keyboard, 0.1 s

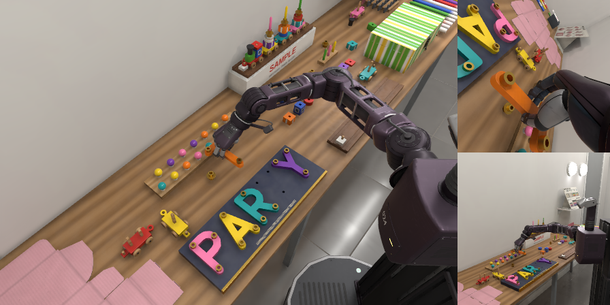R -19 855 665, -17 97 17, -71 0 -71, 17, tips 12 22 104, 21 52 106, 6 53 105, -8 36 47, -18 35 43. Base. Camera 994, 0 79 61, 100 1 0

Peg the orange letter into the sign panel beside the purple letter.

> d14 f1 s4 x15
